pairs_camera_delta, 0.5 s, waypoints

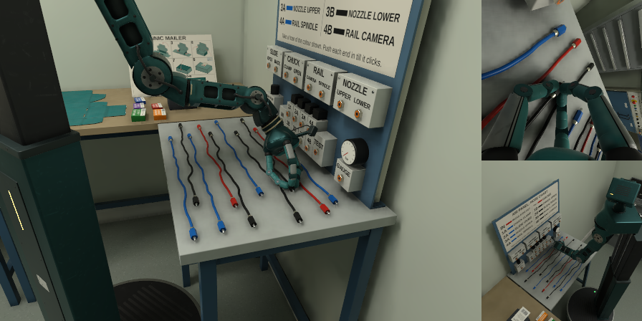R 129 57 825, 19 91 -36, -75 -11 -66, 4, tips 0 -14 152, 4 2 149, -11 6 151. Base. Camera 444, 2 -89 -46

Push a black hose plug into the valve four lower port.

position x=-11 y=-26 z=-12 rotation rx=+2.8 ry=-11.2 rz=-6.8 grip=-4 thumb thumb_x=+0 thumb_y=+9 thumb_z=-4 index index_x=-6 index_y=-4 index_z=-4 middle middle_x=+10 middle_y=-6 middle_z=-6 | base forward=+0 left=+0 turn_left=+0.0
